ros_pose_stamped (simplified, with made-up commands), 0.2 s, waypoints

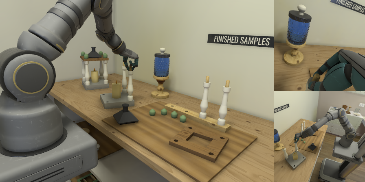R 568 258 1013, 28 33 -90, 77 -64 0, 4, tips 12 26 104, 13 48 105, 5 37 59. Base. Camera -38 -480 1199, 63 72 -30, 76 -65 2
pose: {position: {x: 0.5683, y: 0.2582, z: 1.0132}, orientation: {x: -0.884, y: -0.413, z: -0.200, w: 0.093}}
gripper: {position: 0.0036}
thumb: {thumb_x: 0.0124, thumb_y: 0.0260, thumb_z: 0.1045}
index: {index_x: 0.0135, index_y: 0.0476, index_z: 0.1050}
middle: {middle_x: 0.0052, middle_y: 0.0370, middle_z: 0.0588}
base: {forward: 0.0000, left: 0.0000, turn_left: 0.000}

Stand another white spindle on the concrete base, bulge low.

pose: {position: {x: 0.5675, y: 0.2573, z: 1.0218}, orientation: {x: -0.884, y: -0.413, z: -0.200, w: 0.093}}
gripper: {position: 0.0049}
thumb: {thumb_x: 0.0124, thumb_y: 0.0246, thumb_z: 0.1044}
index: {index_x: 0.0134, index_y: 0.0492, index_z: 0.1050}
middle: {middle_x: 0.0052, middle_y: 0.0369, middle_z: 0.0595}
base: {forward: 0.0000, left: 0.0001, turn_left: 0.000}
